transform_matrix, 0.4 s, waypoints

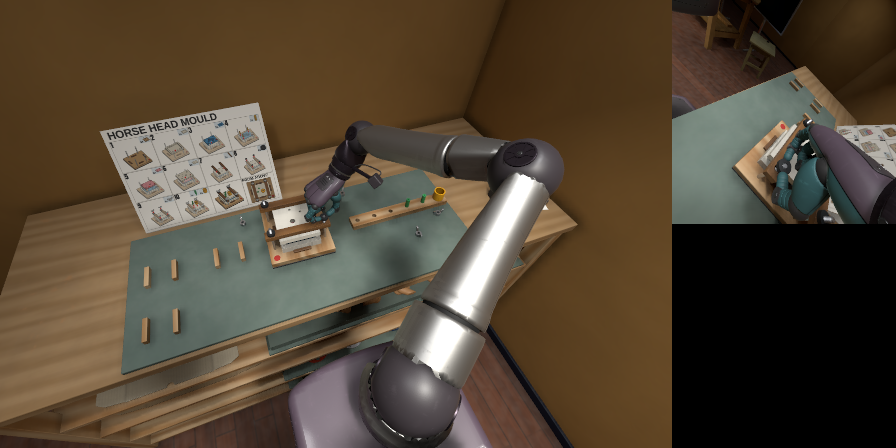R 519 -9 113, 2 2 -100, -22 97 1, 8, tips 17 30 106, 18 62 107, 7 45 65, -10 42 58, -22 41 52. Base. Camera 14 128 751, 59 -20 -78, -32 -95 0
matrix: -0.974 -0.225 0.017 0.519 -0.224 0.974 0.016 -0.009 -0.020 0.011 -1.000 0.113; gripper: 0.008; thumb: 0.017 0.030 0.106; index: 0.018 0.062 0.107; middle: 0.007 0.045 0.065; ring: -0.010 0.042 0.058; little: -0.022 0.041 0.052
base: 0.000 0.000 0.000

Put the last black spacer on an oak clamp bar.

matrix: -0.974 -0.225 0.018 0.519 -0.224 0.974 0.015 -0.009 -0.021 0.011 -1.000 0.099; gripper: 0.005; thumb: 0.017 0.032 0.105; index: 0.019 0.058 0.105; middle: 0.007 0.044 0.065; ring: -0.011 0.042 0.057; little: -0.021 0.040 0.053
